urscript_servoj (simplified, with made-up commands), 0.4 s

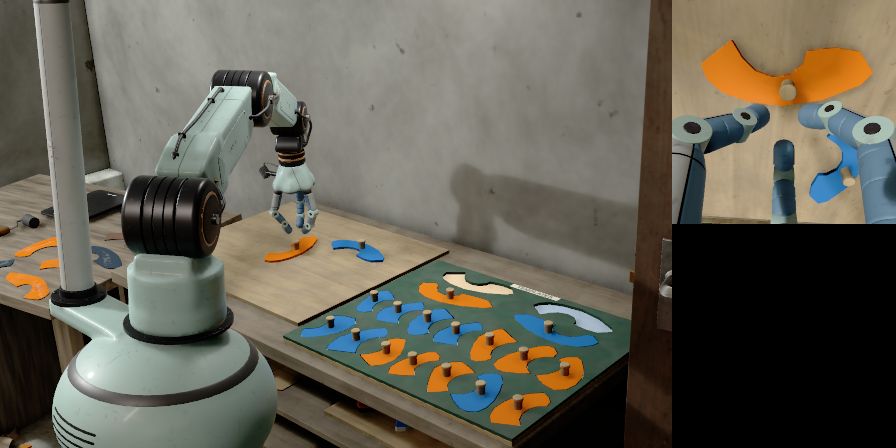R joints -34 67 46 -3 63 59, 563 386 77, 0 0 -100, 91 -41 0, 26, tips 0 -21 146, 18 11 146, -18 11 147. Torso joints 313. Base. Camera -707 -1081 817, 64 68 -36, 71 -70 -6
servoj([-0.5919, 1.1627, 0.8068, -0.0561, 1.1033, 1.0348])
rq_move(207)
set_thumb([0.000, -0.021, 0.146])
set_index([0.018, 0.011, 0.146])
set_middle([-0.018, 0.011, 0.147])
set_torso([0.313])
set_base([0.000, 0.000, 0.0000])

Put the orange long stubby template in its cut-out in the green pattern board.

servoj([-0.6051, 1.2114, 0.7200, -0.0519, 1.1363, 1.0593])
rq_move(208)
set_middle([-0.018, 0.010, 0.147])
set_base([0.000, 0.000, -0.0001])
